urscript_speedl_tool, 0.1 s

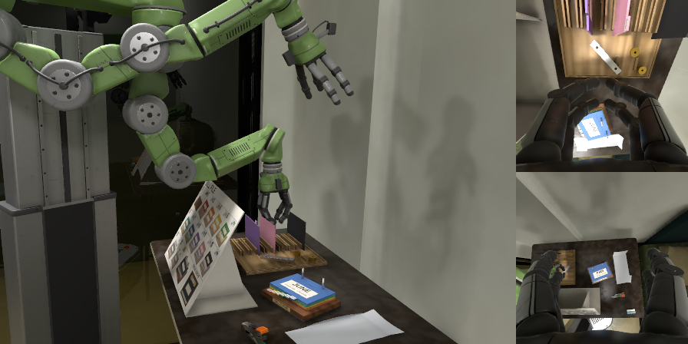R 165 15 1058, 51 83 21, 31 5 -95, 126, tips 18 -74 147, 18 74 147, -18 74 147, -18 -74 147. L 63 412 1323, 8 100 1, 93 -8 35, 7, tips 18 12 147, 18 -11 146, -18 -11 147, -18 11 146. Base. Camera 578, 0 20 98, 100 -2 0

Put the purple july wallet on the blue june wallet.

speedl(in_tool([0.000, 0.000, 0.000, 0.00, 0.00, 0.00]), a=5) # right
rq_move(0) # right
set_thumb([0.000, 0.000, 0.000]) # right
set_index([0.000, 0.000, 0.000]) # right
set_middle([0.000, 0.000, 0.000]) # right
set_ring([0.000, 0.000, 0.000]) # right
speedl(in_tool([0.267, -0.032, 0.010, 0.11, 0.01, 0.04]), a=5) # left
rq_move(238) # left
set_thumb([0.000, 0.000, 0.000]) # left
set_index([0.000, 0.000, 0.000]) # left
set_middle([0.000, 0.000, 0.000]) # left
set_ring([0.000, 0.000, 0.000]) # left
set_base([0.000, 0.000, 0.00])
